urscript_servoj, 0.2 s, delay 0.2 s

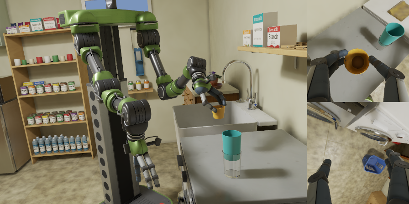R joints 20 51 42 0 -113 0, 712 -451 94, 32 -12 -94, 88 -32 34, 126, tips 0 -75 146, 12 74 147, -12 74 147. L joints -18 27 99 23 -82 98, 706 17 230, 63 10 -77, 1 -99 -12, 50, tips 0 33 145, 12 -32 146, -12 -36 147. Torso joints 665. Camera 1289 -926 536, -71 67 -23, 70 71 -9
servoj([0.3499, 0.8882, 0.7351, -0.0012, -1.9668, -0.0040]) # right
rq_move(0) # right
set_thumb([0.000, -0.075, 0.146]) # right
set_index([0.012, 0.074, 0.147]) # right
set_middle([-0.012, 0.074, 0.147]) # right
servoj([-0.3100, 0.4728, 1.7253, 0.4022, -1.4376, 1.7040]) # left
rq_move(154) # left
set_thumb([0.000, 0.033, 0.145]) # left
set_index([0.012, -0.032, 0.146]) # left
set_middle([-0.012, -0.036, 0.147]) # left
set_torso([0.665])

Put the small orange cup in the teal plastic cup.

servoj([0.3498, 0.8861, 0.7400, -0.0007, -1.9697, -0.0042]) # right
servoj([-0.3747, 0.6942, 1.3892, 0.3903, -1.3097, 1.6808]) # left
rq_move(184) # left
set_thumb([0.000, 0.030, 0.145]) # left
set_middle([-0.012, -0.031, 0.146]) # left
